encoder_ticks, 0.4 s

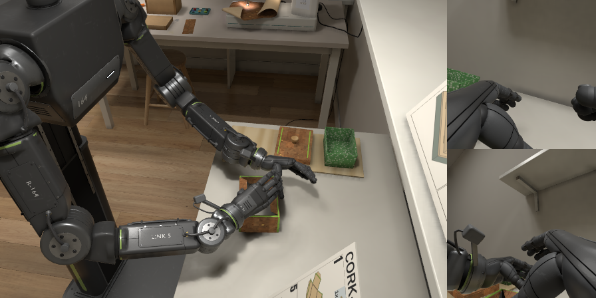R joints 16 16 -36 75 -46 35 108, 501 36 910, 5 91 -40, 73 24 64, 81, tips 17 -13 102, 18 89 104, 3 89 105, -11 90 102, -23 88 86. L joints 14 18 -38 82 -51 -27 139, 595 88 869, 64 -60 -48, -76 -61 -24, 81, tips 13 9 104, 18 -89 104, 3 -89 105, -10 -90 102, -23 -85 87. Torso joints 809. Base. Camera 632 -608 1602, -25 71 -66, 95 30 -3
2235,2231,1635,2899,1527,2450,3272,81,17,-13,102,18,89,104,3,89,105,-11,90,102,-23,88,86,2202,2253,1611,2985,1468,1742,3625,81,13,9,104,18,-89,104,3,-89,105,-10,-90,102,-23,-85,87,809,0,0,2048

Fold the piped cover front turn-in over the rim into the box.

2298,2193,1622,2748,1539,2590,3221,81,9,-9,104,18,89,105,3,90,105,-11,90,102,-23,88,86,2218,2261,1606,2990,1501,1735,3604,81,12,12,103,18,-89,104,3,-89,105,-10,-90,102,-23,-87,86,809,0,0,2048
